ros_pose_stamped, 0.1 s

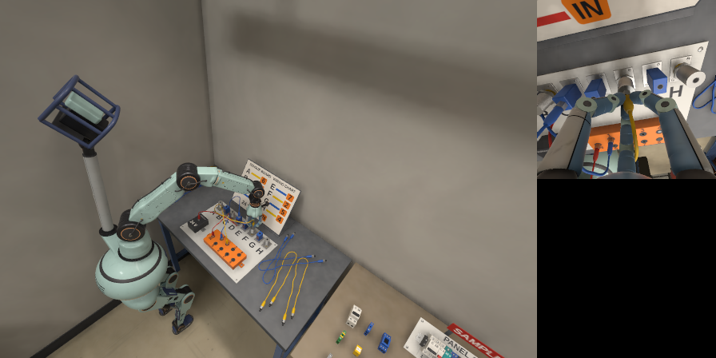R 474 -321 80, -9 -3 -100, -65 -76 8, 6, tips 0 -10 145, 11 7 147, -9 5 146. Base. Camera -207 -948 1191, 60 48 -64, 67 -74 7
pose: {position: {x: 0.4740, y: -0.3208, z: 0.0799}, orientation: {x: 0.937, y: -0.346, z: -0.037, w: 0.031}}
gripper: {position: 0.0064}
thumb: {thumb_x: 0.0000, thumb_y: -0.0100, thumb_z: 0.1454}
index: {index_x: 0.0109, index_y: 0.0073, index_z: 0.1466}
middle: {middle_x: -0.0091, middle_y: 0.0053, middle_z: 0.1459}
base: {forward: 0.0000, left: 0.0000, turn_left: 0.000}

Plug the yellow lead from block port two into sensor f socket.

pose: {position: {x: 0.4723, y: -0.3203, z: 0.0690}, orientation: {x: 0.937, y: -0.346, z: -0.040, w: 0.030}}
gripper: {position: 0.0416}
thumb: {thumb_x: 0.0000, thumb_y: 0.0211, thumb_z: 0.1223}
index: {index_x: -0.0287, index_y: -0.0164, index_z: 0.1075}
middle: {middle_x: 0.0289, middle_y: -0.0168, middle_z: 0.1077}
